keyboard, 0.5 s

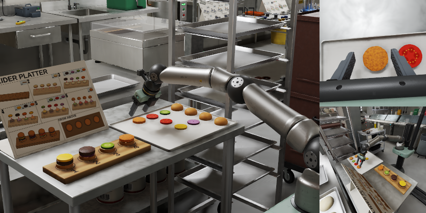R -91 671 1908, -39 83 40, 72 0 70, 66. Camera 725, 0 32 95, 100 0 0

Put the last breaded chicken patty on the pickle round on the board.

> d1 f10 w2
